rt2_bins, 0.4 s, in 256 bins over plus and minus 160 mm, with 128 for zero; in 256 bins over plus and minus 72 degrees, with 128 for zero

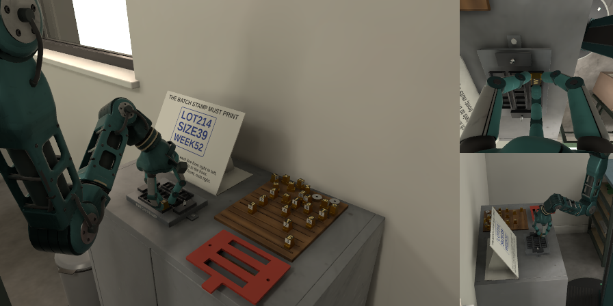R 343 184 944, 1 -4 -100, -96 26 -2, 20, tips 0 -20 153, 17 10 152, -13 7 151. Base. Camera 89 -520 1426, 49 76 -43, 84 -54 0

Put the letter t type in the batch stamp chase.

0 136 122 144 128 128 128 216 128 128 128 129 128 129 126 129 129 128 128 128
